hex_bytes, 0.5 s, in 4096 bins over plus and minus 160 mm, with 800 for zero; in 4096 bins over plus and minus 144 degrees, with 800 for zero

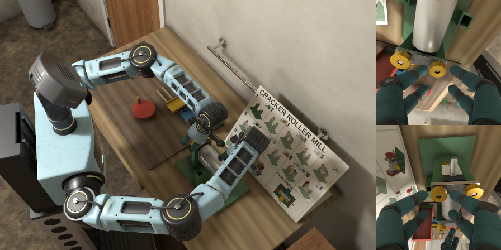R 145 1100 625, -19 94 28, -83 0 -56, 33, tips 18 -25 131, 19 25 131, -19 25 131, -19 -25 131. L 11 1102 700, -28 94 20, -58 0 -81, 34, tips 18 25 131, 19 -25 131, -19 -25 131, -19 25 131. Base. Camera 2119, 0 82 57, 100 1 0

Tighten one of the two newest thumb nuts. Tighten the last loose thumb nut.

8588AA7DF6E47FD4DFB3D8008008008008008008008008008008008008588A57DE6E08004DAB1A800800800800800800800800800800800800800800800
